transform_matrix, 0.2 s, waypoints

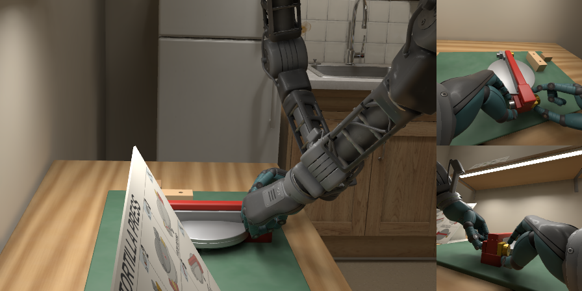R 180 30 48, 70 47 -53, 68 -23 70, 19, tips 15 23 124, 15 70 125, 6 43 74, -10 40 66. L 208 100 49, -33 -54 -78, -94 30 18, 15, tips 15 -26 124, 16 -68 126, 6 -43 74, -10 -40 66. Base. Camera 742 1114 496, -38 -89 -25, -92 38 4
right matrix: -0.205 0.680 0.704 0.180 0.849 -0.234 0.473 0.030 0.486 0.695 -0.530 0.048; gripper: 0.019; thumb: 0.015 0.023 0.124; index: 0.015 0.070 0.125; middle: 0.006 0.043 0.074; ring: -0.010 0.040 0.066
left matrix: -0.140 -0.935 -0.326 0.208 -0.787 0.304 -0.536 0.100 0.600 0.181 -0.779 0.049; gripper: 0.015; thumb: 0.015 -0.026 0.124; index: 0.016 -0.068 0.126; middle: 0.006 -0.043 0.074; ring: -0.010 -0.040 0.066
base: 0.000 0.000 0.000

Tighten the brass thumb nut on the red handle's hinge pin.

right matrix: -0.269 0.573 0.774 0.180 0.872 -0.197 0.448 0.030 0.409 0.796 -0.446 0.047; index: 0.015 0.071 0.125; middle: 0.006 0.044 0.074; ring: -0.010 0.041 0.064
left matrix: -0.051 -0.896 -0.441 0.209 -0.820 0.289 -0.494 0.102 0.570 0.336 -0.749 0.049; index: 0.017 -0.068 0.125; ring: -0.010 -0.040 0.065
base: 0.000 0.001 0.000
